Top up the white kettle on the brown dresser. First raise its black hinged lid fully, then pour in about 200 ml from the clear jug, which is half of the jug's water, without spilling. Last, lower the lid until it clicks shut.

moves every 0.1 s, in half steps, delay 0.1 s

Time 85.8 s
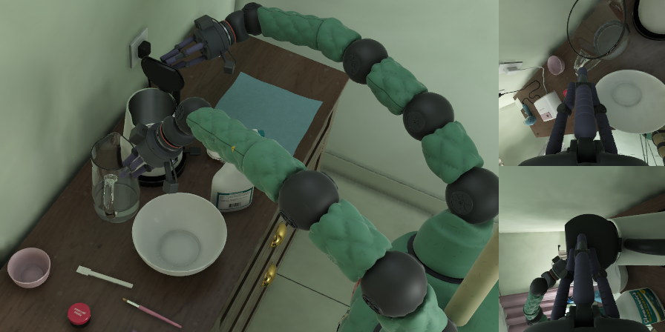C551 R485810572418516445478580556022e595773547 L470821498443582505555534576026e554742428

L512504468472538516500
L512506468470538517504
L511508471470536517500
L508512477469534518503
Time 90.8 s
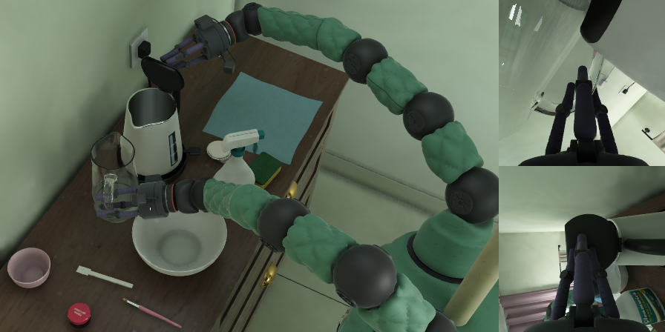C551 R485810573418516445478580556022e595773547 L454849494403526498523584451028e548776438

L502488495
L502482495
L502470495
L501458497
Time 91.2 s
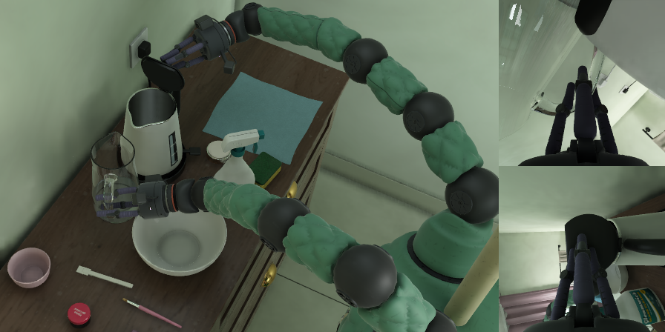C551 R485810573418516445478580556022e595773547 L454848493403526498524583449028e548775438

L499448498503500501500
L498440501
L500446500
L502456499512498500500
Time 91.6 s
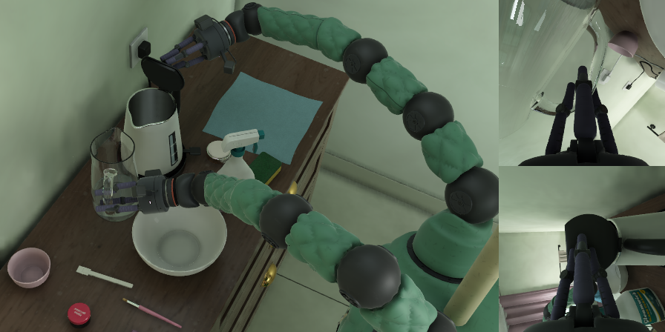C551 R485810573418516444478580556022e595773547 L454841493404526497524582447028e549770437

L503470498
L501478497510500501500
L501486497510500501500
L501490497510500501500
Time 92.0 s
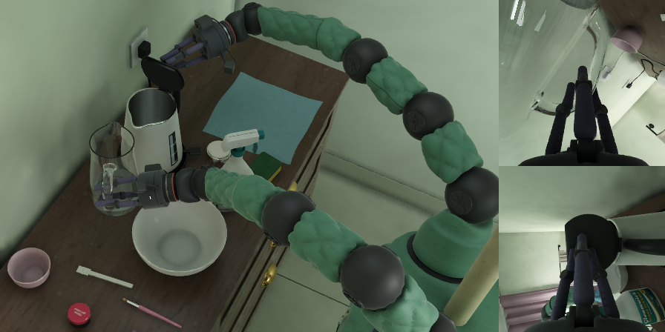C551 R485810573418516444478580556022e595773547 L454839493403526497524582449028e549768436

hold
L501490497510500501500
hold
hold
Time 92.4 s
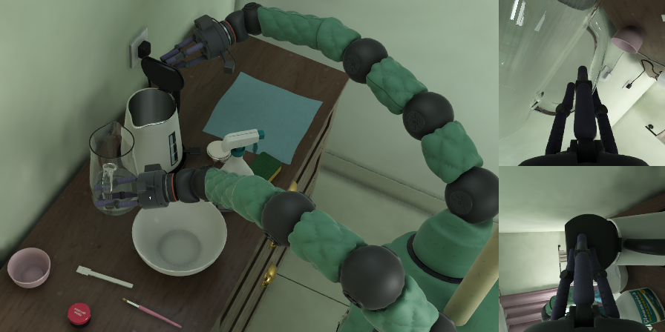C551 R485810573418516444478580556022e595773547 L454839493403526497523583449028e549768436

L498484497507502501500
L495476496503506501500
L487458493495514503500
L480444488489522504500
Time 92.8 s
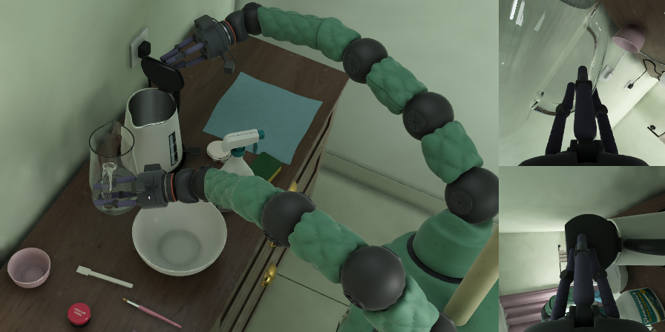C551 R485810573418516444478580556022e595773547 L453837493403525500522582447028e549767435

L472430486481530506500
L466418485479534507500
L463412484474536507500
L464410486474536507500
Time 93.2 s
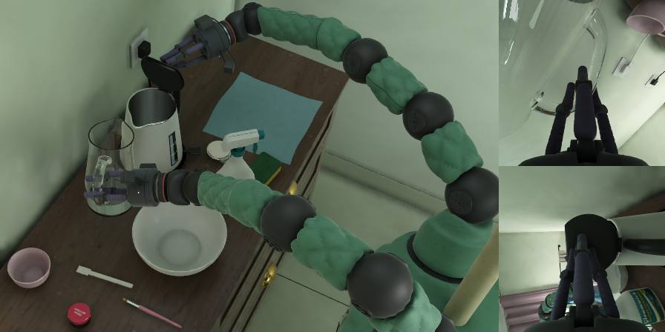C551 R485810573418516444478580556022e595773547 L448827491404523513508574433028e548759427

L469410490472534507500
L475414496470532508500
L489418513466526510500
L503424530464518513500
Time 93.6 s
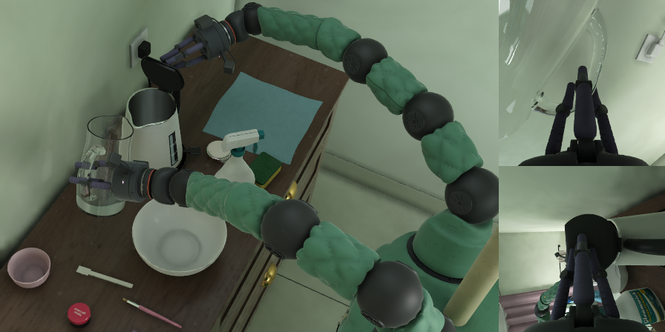C551 R485810573418516444478580556022e595773547 L444815491406522526492559420028e548751419

L520428553461510517500
L532432569460504518500
L539436577460502518500
L541438578461500520500
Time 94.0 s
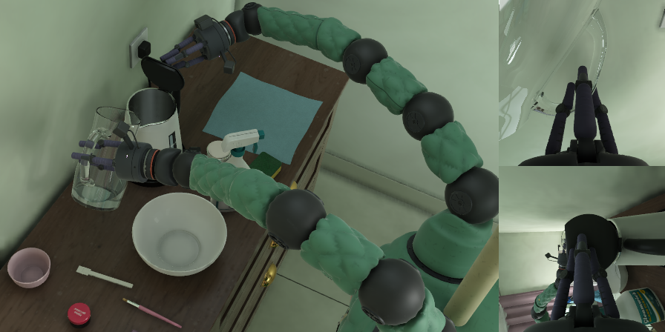C551 R485810573418516444478580556022e595773547 L448804502405519524484534407028e550747425

L539444574462500519500
L539452570464500518500
L536458565468500516500
L533464559470502517500
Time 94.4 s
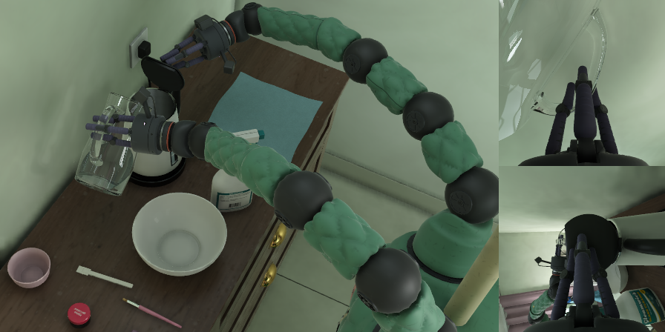C551 R485810573418516444478580556022e595773547 L453798512403515520482514403028e553747434

L530470554472502516500
L526474547476502514500
L520478535481500511500
L516480525486500508500
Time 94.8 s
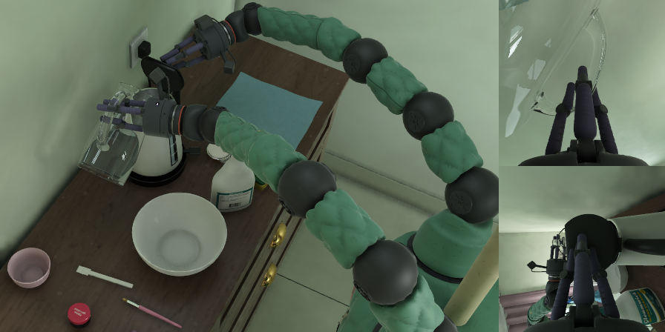C551 R485810573418516444478580556022e595773547 L457795521402510519481498402028e555749440

L510484513490500506500
hold
L502490499494502501500
hold
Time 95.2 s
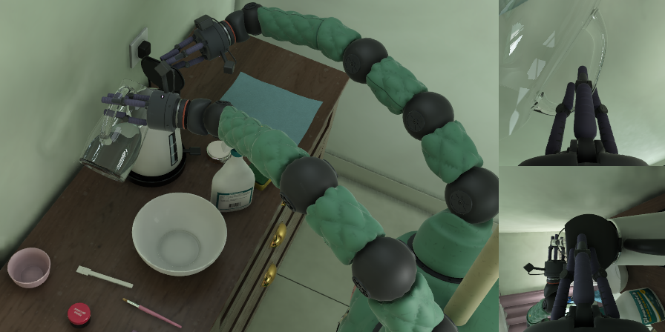C551 R485810573418516444478580556022e595773547 L458794523402510519481493402028e555750441

L503492496
L503490496498500501500
L503490496
hold
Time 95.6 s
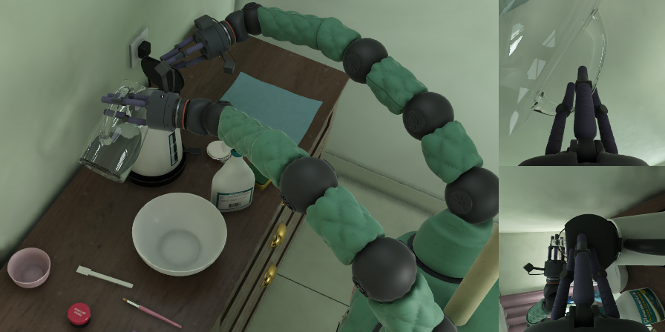C551 R485810573418516444478580556022e595773547 L458794523402510519480493402028e555749441

L503492496498500501500
hold
hold
hold
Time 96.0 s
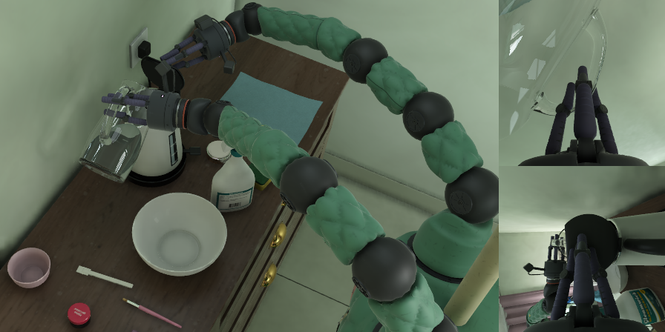C551 R485810573418516444478580556022e595773547 L458794523402510519480492402028e555749441

hold
hold
hold
L503488498495498503500
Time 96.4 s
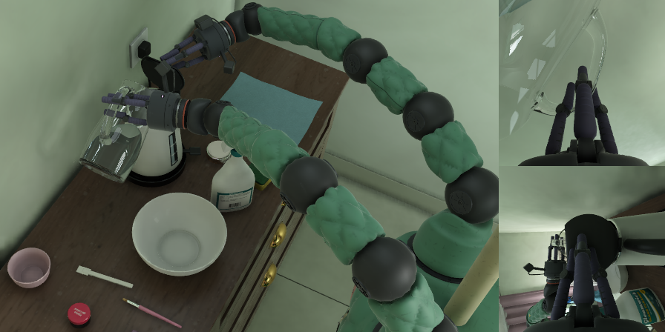C551 R485810573418516444478580556022e595773547 L458794523402510519480492402028e555749441

L505484502491498505500
L507480508486500508500
L511476515483500510500
L512476518479500512500
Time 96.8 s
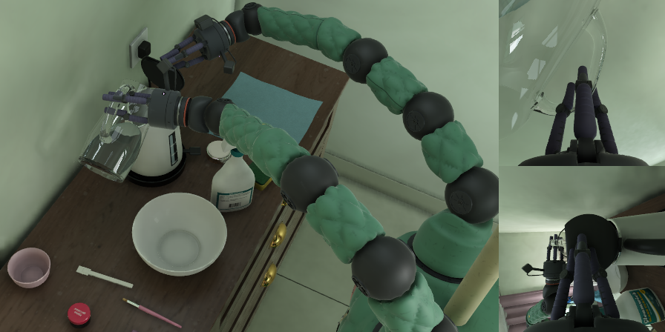C551 R485810573418516444478580556022e595773547 L458793524402508518481486403028e556750443

L514474522477500513500
L513474520479500512500
L513476520478500510500
L512476518480500509500
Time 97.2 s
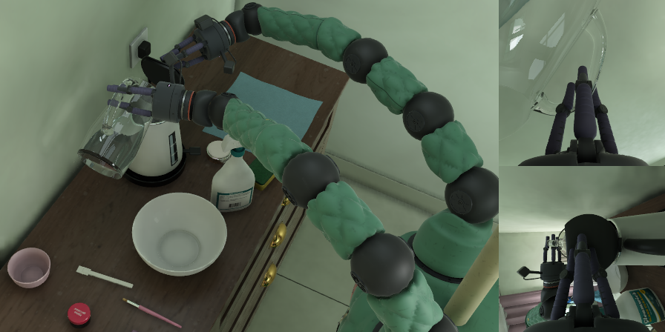C551 R485810573418516444478580556022e595773547 L460790528401504517483472405028e557751446

L512478516482500508500
L512480516484502509500
L511480515484502509500
L511482515484502509500
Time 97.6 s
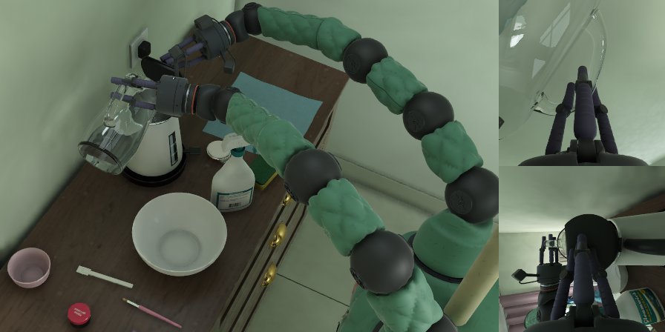C551 R485810573418516444478580556022e595773547 L462788531401502517484465408028e558752448

L511482512484500509500
L509484509
L506486503491500505500
L503488501
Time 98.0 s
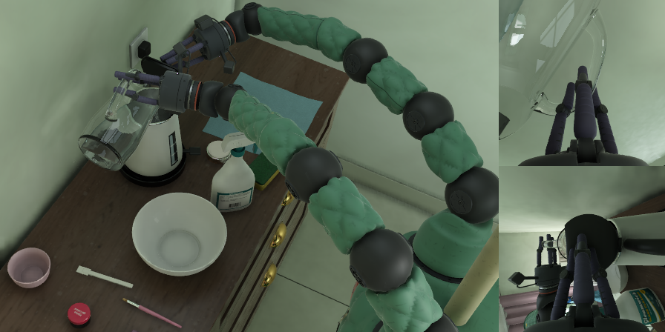C551 R485810573418516444478580556022e595773547 L463787533401500517485459410028e559752450

hold
hold
hold
hold
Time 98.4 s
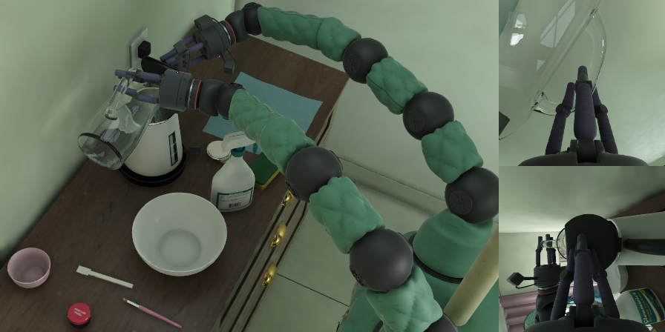C551 R485810573418516444478580556022e595773547 L463787533401500517485458410028e559752450

hold
hold
hold
hold
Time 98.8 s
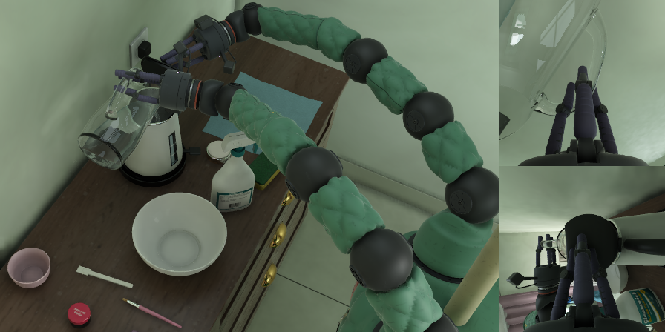C551 R485810573418516444478580556022e595773547 L463787533401500517485458410028e559753450

L502494495
L499496489502500499500
L496500481507500496500
L492504473515500494500
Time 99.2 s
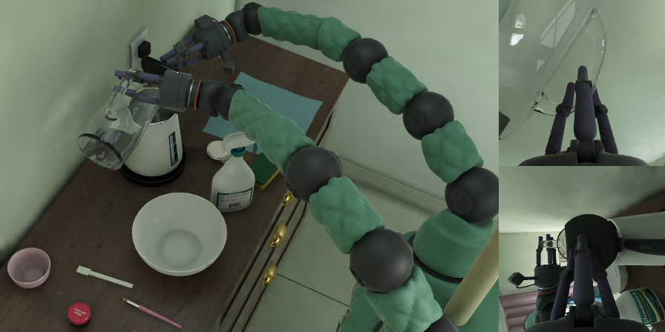C551 R485810573418516444478580556022e595773547 L462787533401501517484460410028e558752449

L489508467520500491500
L486512462524500489500
L486516462525500488500
L485518460527498487500
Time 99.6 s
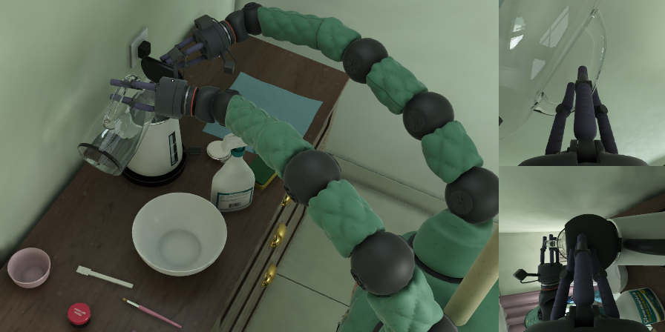C551 R485810573418516444478580556022e595773547 L460790528402505518482474405028e557751445

L484514463527498487500
L488512470524500489500
L492508477517500490500
L496502484
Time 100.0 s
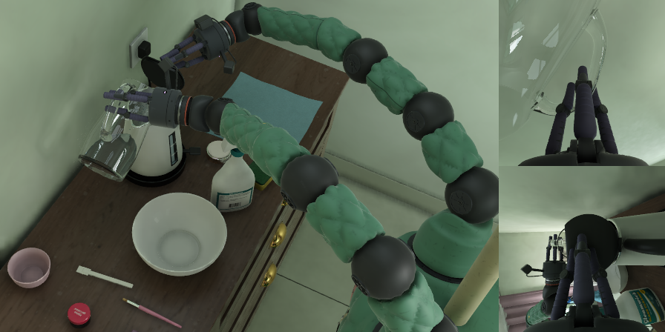C551 R485810573418516444478580556022e595773547 L458794523402508519481489403028e556750442

hold
hold
hold
hold
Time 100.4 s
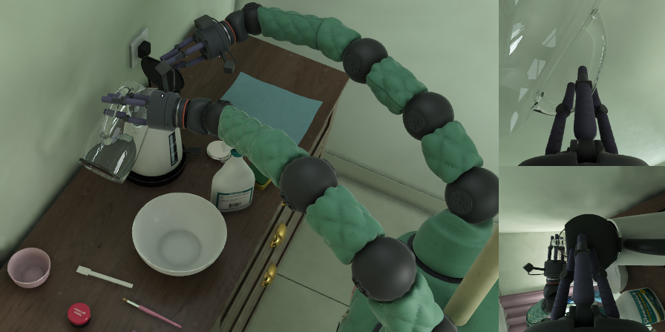C551 R485810573418516444478580556022e595773547 L458794523402510518481491402028e555749442

hold
hold
hold
hold
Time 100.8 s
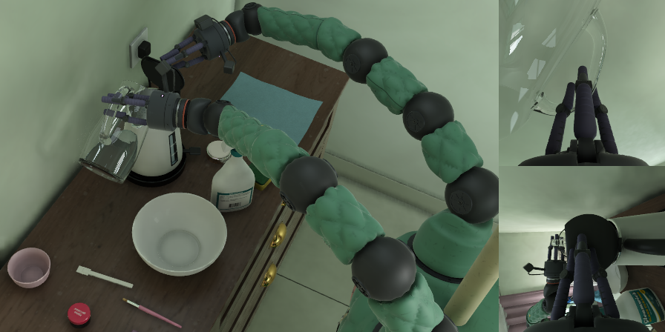C551 R485810573418516444478580556022e595773547 L458794523402510518481491402028e555749442

L497494486506500499500
L493498474511500496500
L482506455522500490500
L474512437531500485500
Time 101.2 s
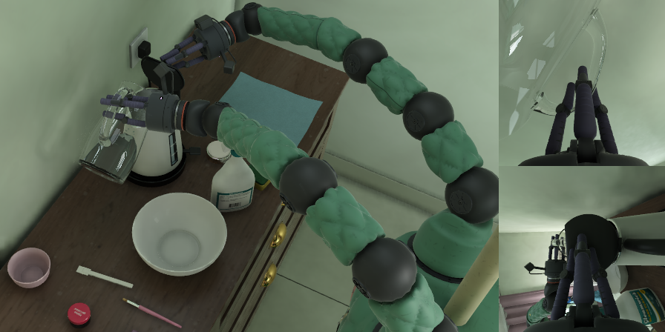C551 R485810573418516444478580556022e595773547 L456795519403511519480499402028e555749439

R502498495503502498500 L466520423538500481500
R500498491507502496500 L465528417541500479500
R498496488512502493500 L464534415541498479500
R496496484517500490500 L464538415543498478500
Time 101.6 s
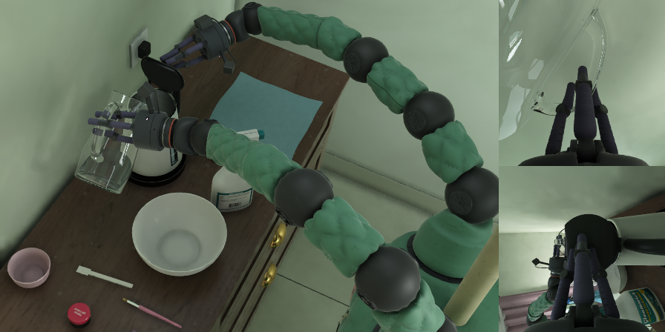C551 R485810572418519445479579558022e596771547 L451800509404516523481520404028e552747430

R494496481521500488500 L464542415543498478500
R494496481523500487500 L464546415546498479500
R493496479524500486500 L468548419546496479500
R493498479524500486500 L476550429544494480500e486530462
